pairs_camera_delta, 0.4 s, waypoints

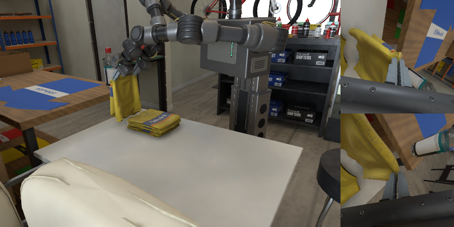R -199 -230 1386, -53 56 63, -43 -82 37, 5. L -285 -184 1272, -53 57 63, -63 -76 16, 4. Base. Camera 560, -3 -93 -37

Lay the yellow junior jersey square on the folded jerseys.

R: position x=+2 y=+6 z=+1 rotation rx=+0.1 ry=+0.0 rz=+0.1 grip=-5 | L: position x=+2 y=+7 z=+1 rotation rx=+0.0 ry=+0.0 rz=+0.1 grip=-4 | base forward=+0 left=+0 turn_left=+0.0
